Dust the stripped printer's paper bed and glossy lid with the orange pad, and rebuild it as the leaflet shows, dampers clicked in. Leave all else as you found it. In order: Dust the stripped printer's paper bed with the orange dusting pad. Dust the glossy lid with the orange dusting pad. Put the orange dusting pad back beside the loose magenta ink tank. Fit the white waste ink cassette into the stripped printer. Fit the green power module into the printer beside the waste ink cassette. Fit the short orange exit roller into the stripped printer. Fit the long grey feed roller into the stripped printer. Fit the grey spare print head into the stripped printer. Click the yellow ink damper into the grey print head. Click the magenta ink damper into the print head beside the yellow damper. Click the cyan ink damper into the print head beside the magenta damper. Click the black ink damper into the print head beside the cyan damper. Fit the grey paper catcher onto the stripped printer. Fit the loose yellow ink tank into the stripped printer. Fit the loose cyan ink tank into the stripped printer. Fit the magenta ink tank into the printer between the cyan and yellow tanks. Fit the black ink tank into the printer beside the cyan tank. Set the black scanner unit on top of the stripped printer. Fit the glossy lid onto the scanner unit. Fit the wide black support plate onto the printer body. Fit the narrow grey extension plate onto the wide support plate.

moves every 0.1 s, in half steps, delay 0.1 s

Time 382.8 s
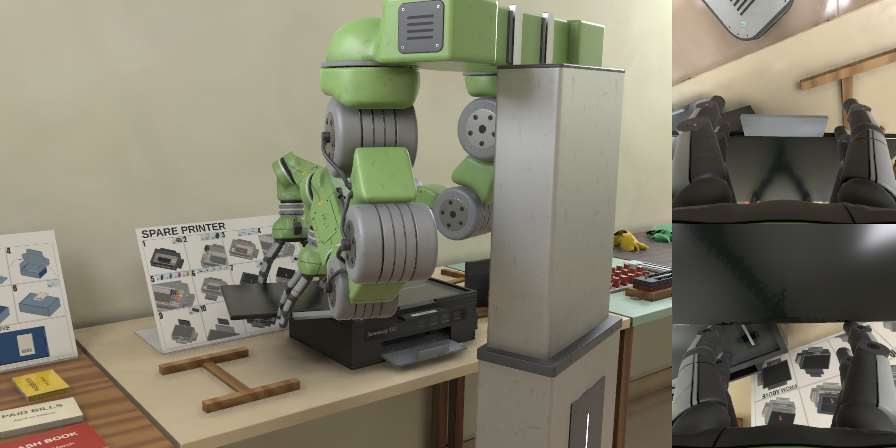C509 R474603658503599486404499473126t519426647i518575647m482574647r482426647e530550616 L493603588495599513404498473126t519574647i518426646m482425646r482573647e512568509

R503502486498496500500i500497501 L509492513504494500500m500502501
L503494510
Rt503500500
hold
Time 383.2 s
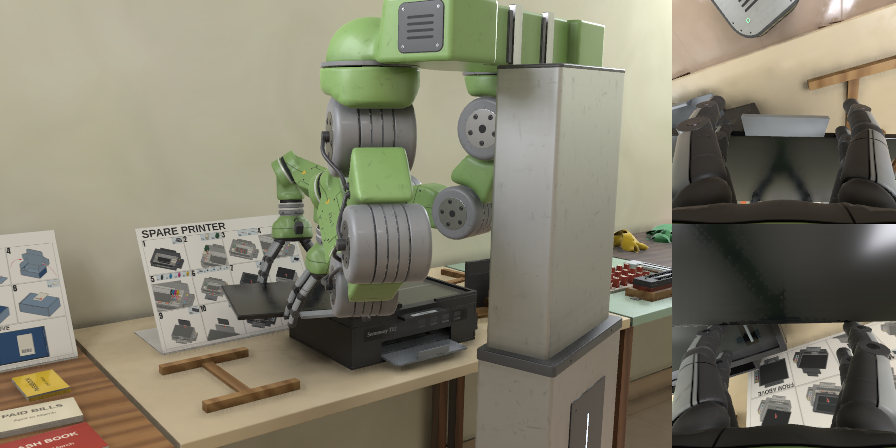C509 R474603658503599487405499470126t518426647i518574647m482574647r482426647e530550616 L496603590494599513405499470126t519574647i518426646m482426647r482574647e512567509

Rt503500500i500497501 Lm500501500
Rt503500500
Rt503500500 Lr500501499 B499496502
Rt503500500 B496489506
Rt504500500 L499492508 B493478511
Rt504500500 B491469515
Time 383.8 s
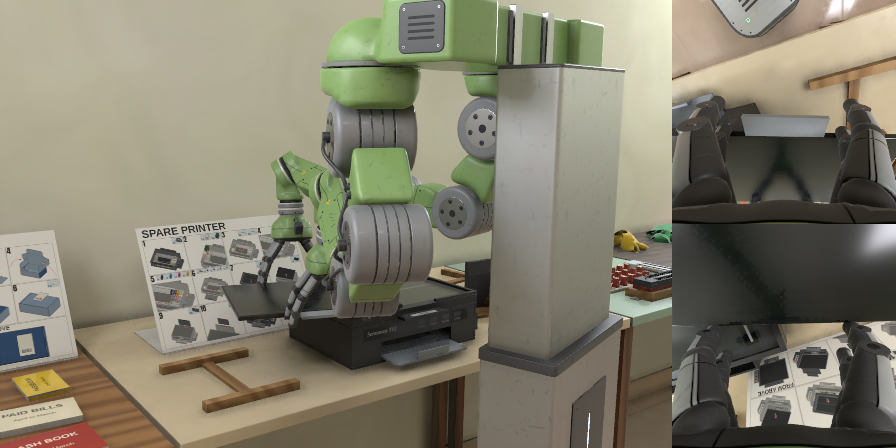C509 R474603658503599487405499470126t518426647i518574647m482574647r482426647e531550617 L496603590495599514405499469126t519574647i518426646m482426647r482574646e513567510

Rt504500500 B489460518
Rt504500499 B487453521
R505504490496498500500 B486446525
B485441528
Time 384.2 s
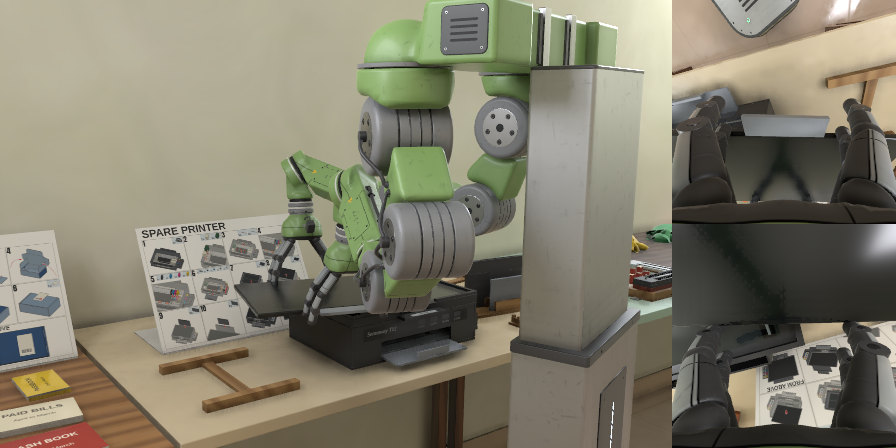C509 R482603665504599487407499464126t518426646i518574647m482574647r482426647e542550628 L508603597494599513407499464126t519574647i518426646m482426647r482574646e532567520

B484438529
B483435530
Lr500501500 B482434531
Rt503501501 B482433531
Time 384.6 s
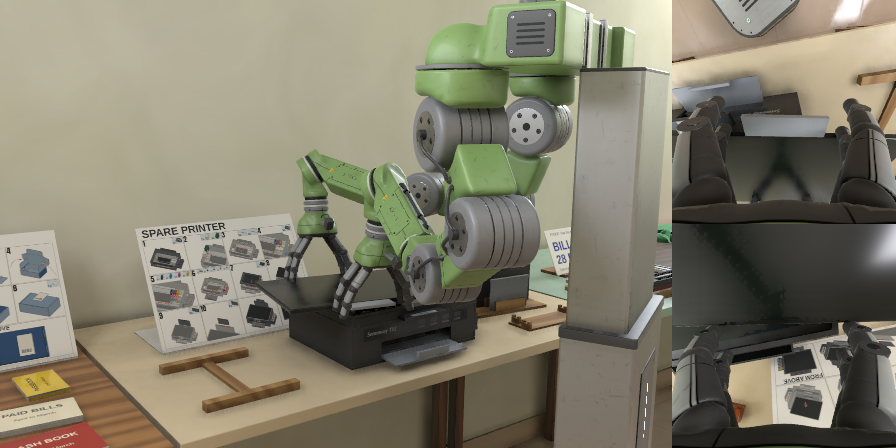C509 R490603673505599487410499457126t519426646i518574647m482574647r482426647e551550639 L521603608493599513410499457126t519574647i518426646m482426647r482574646e548567531

B483435530
B484438529
B485442527
B486448525
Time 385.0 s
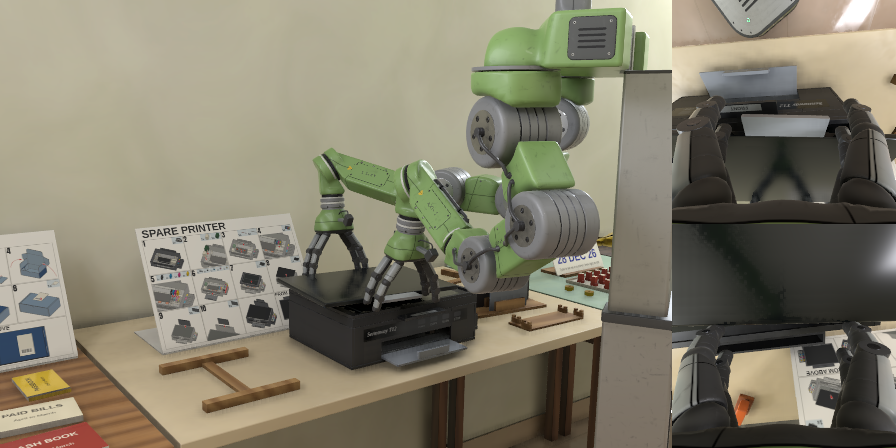C509 R501603685506599487414499449126t518426647i518574647m482574647r482426647e566549658 L538603623491599512414499449126t519574647i518426646m482426647r482574647e574567551

B488455521
B489462518
B492470514
B494479510
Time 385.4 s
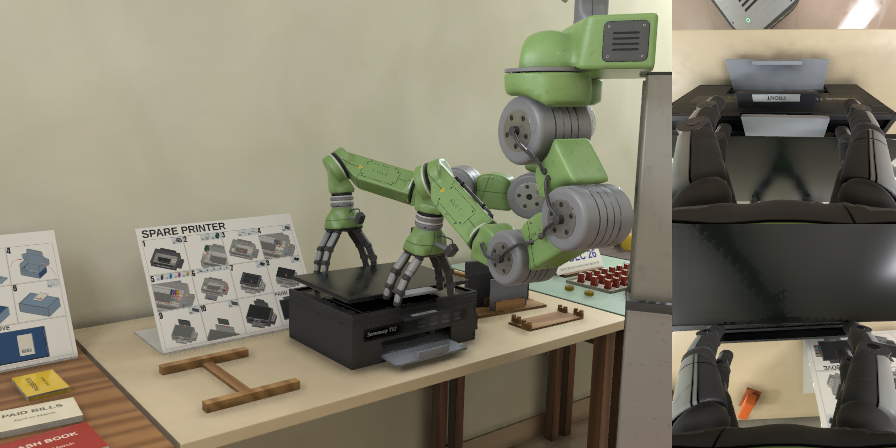C509 R505603692507599488417499444126t518426647i518574647m482574647r482426647e571549667 L546603632491599511417499444126t519574647i518426646m482426647r482574647e584567559

B497489505
hold
hold
hold
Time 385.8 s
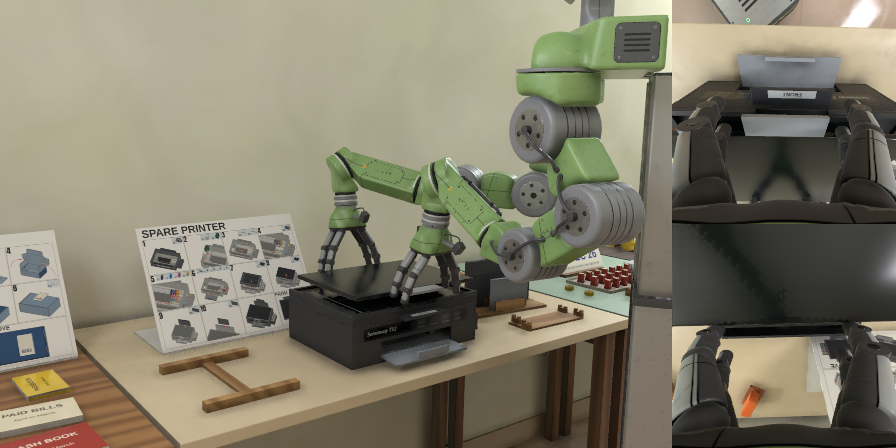C509 R507603695507599488418499443126t518426647i518574647m482574647r482426647e573549671 L549603636491599511418499443126t519574647i518426646m482426647r482574647e588567563

hold
hold
hold
hold
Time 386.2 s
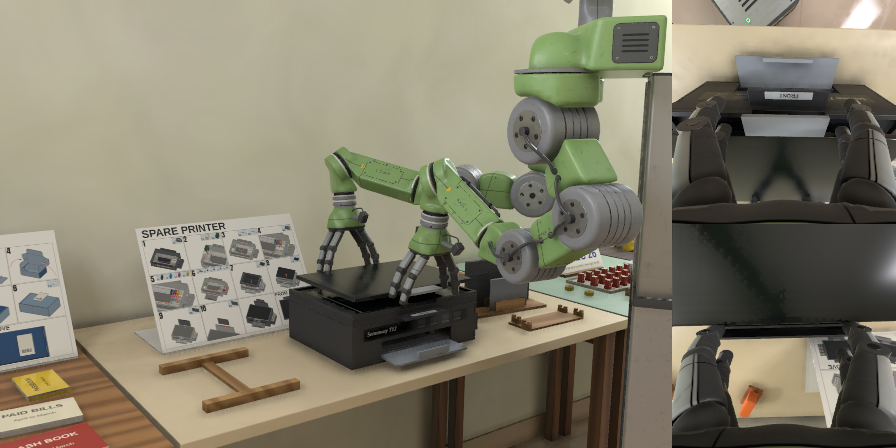C509 R507603694507599488418499443126t518426647i518574647m482574647r482426647e573549671 L548603635491599511418499443126t519574647i518426646m482426647r482574647e588567563

hold
hold
R506506482 L494496501502498500500
R504510480 L492498499
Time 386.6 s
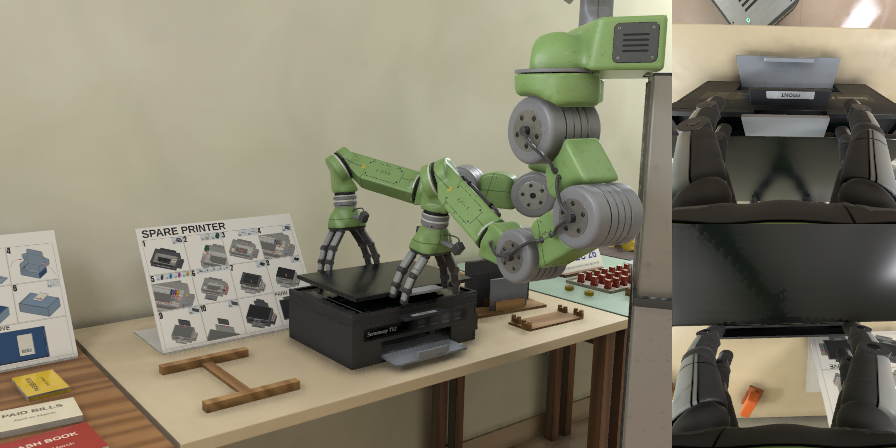C509 R507603694507599488418499443126t518426647i518574647m482574647r482426647e573550671 L549603635491599511418499443126t519574647i518426646m482426647r482574647e588567563

R504516478 L490506497
R504520480498500498500 L490510499
R504522482 L492512501504498500500m500501501
R505518484 L496508504
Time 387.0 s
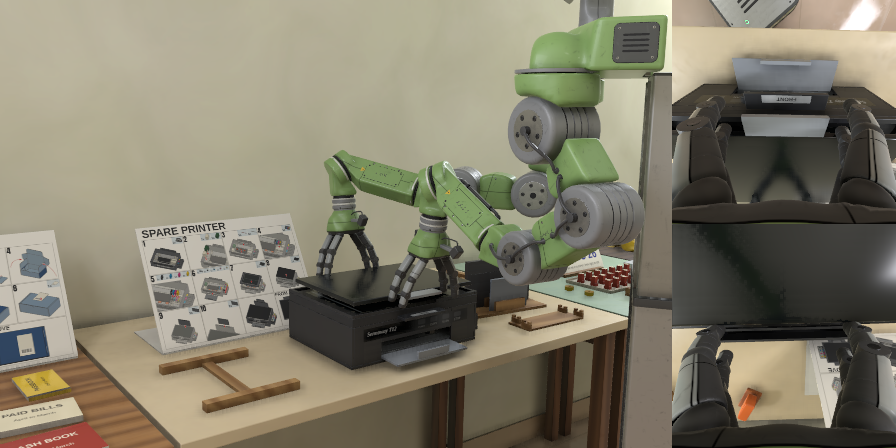C509 R506606693507599488418499443126t518426647i518574646m482574647r482426647e573551670 L548606634491599511418499443126t519574647i518426646m482426646r482574647e588569562

R507514487 L495504506
L497500508502498500500m500501500
R507506489t504500500
hold
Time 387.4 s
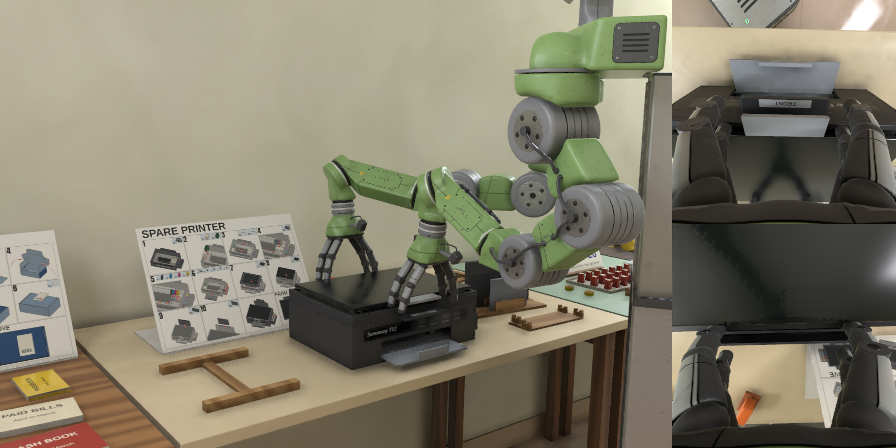C509 R506608692507599488418499443126t518426647i518574646m482574647r482426647e573552670 L548608633492599511418500443126t519574647i518426646m482426647r482574647e588569562

hold
hold
R509504487
Ri500498501
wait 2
L495494506
R507506485 L497494506502498502500r500500499
R507506485496498500500
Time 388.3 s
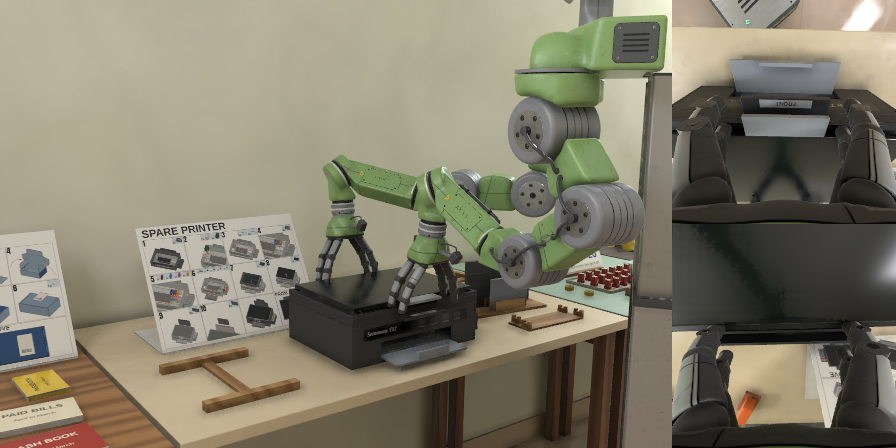C509 R506608692507599489418500443126t519426647i518574647m482574647r482426647e572552670 L548608633492599511418500443126t519574647i518426646m482426647r482574647e588569562

L497494506
R507504491t503501500 L498494502
R505502492 L500496500r500501500
R504500496 L500498498
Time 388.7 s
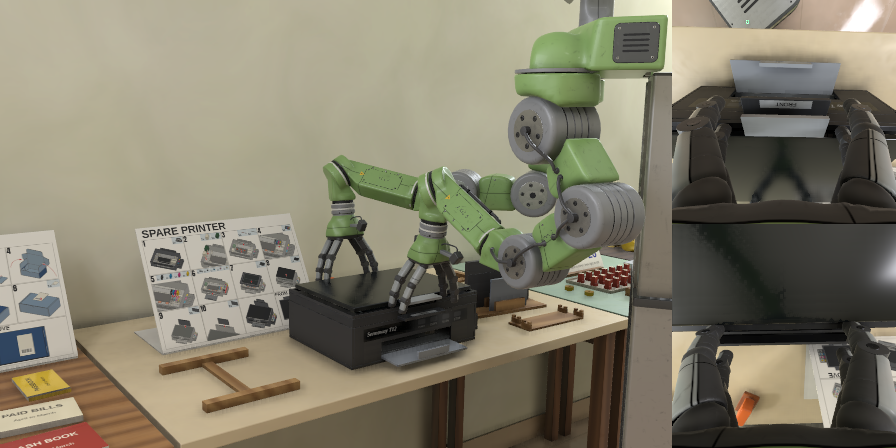C509 R506608692507599488418499442126t519425646i518573647m482574647r482426647e572552670 L548608633492599511418500442126t519574647i518426646m482426646r482574646e588569562

R502500498 L502498498
R500500500i500499500 L502498496r500501500
R500500502 L505500494
R498500504t500501501 L507500491
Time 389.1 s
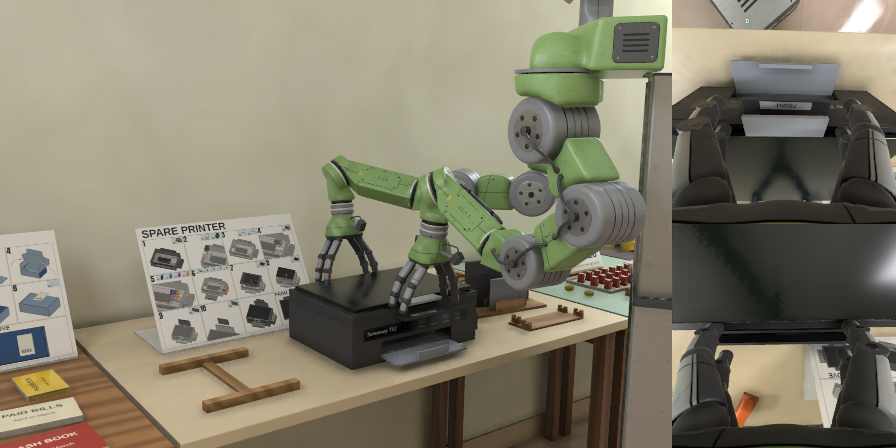C509 R505608692508599487419499442126t521425646i518573647m482574647r482426647e572552670 L548608633491599512418500442126t519574647i518426646m482426647r482574646e589570561

R497500506 L509500489m500499500r500499501
R497494506t499502501i500501500 L505494492
R500488504500500500500t499502500 L502486498
R500478500t498501500 L502476498
